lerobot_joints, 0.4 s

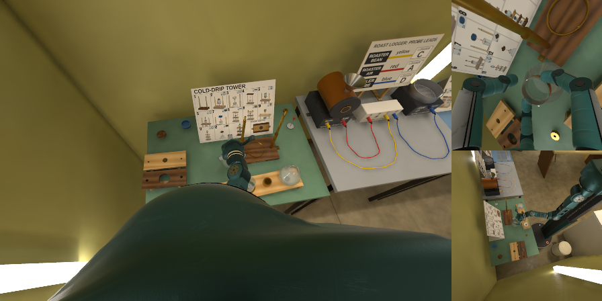R joints 27 -4 90 55 -23 121, 503 -145 889, 55 -7 -84, -83 11 -55, 45, tips 0 -25 150, 29 17 152, -29 17 152. Torso joints 804. Base. Camera 92 -16 1680, 46 -12 -88, -25 -97 0
{"j1.pos": 27.1, "j2.pos": -4.3, "j3.pos": 90.4, "j4.pos": 55.2, "j5.pos": -23.4, "j6.pos": 121.3, "grip.pos": 30, "thumb_x.pos": 0.0, "thumb_y.pos": -24.6, "thumb_z.pos": 149.5, "index_x.pos": 29.2, "index_y.pos": 16.9, "index_z.pos": 151.9, "middle_x.pos": -29.4, "middle_y.pos": 17.0, "middle_z.pos": 152.0, "t1.pos": 804.0, "forward.pos": 0.0, "left.pos": 0.0, "turn_left.pos": 0.0}

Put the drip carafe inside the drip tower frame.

{"j1.pos": 41.1, "j2.pos": -2.1, "j3.pos": 90.1, "j4.pos": 59.4, "j5.pos": -30.9, "j6.pos": 115.7, "grip.pos": 20, "thumb_x.pos": 0.0, "thumb_y.pos": -24.1, "thumb_z.pos": 149.2, "index_x.pos": 17.7, "index_y.pos": 10.2, "index_z.pos": 148.2, "middle_x.pos": -18.1, "middle_y.pos": 10.4, "middle_z.pos": 148.2, "t1.pos": 804.1, "forward.pos": 0.0, "left.pos": 0.0, "turn_left.pos": 0.0}
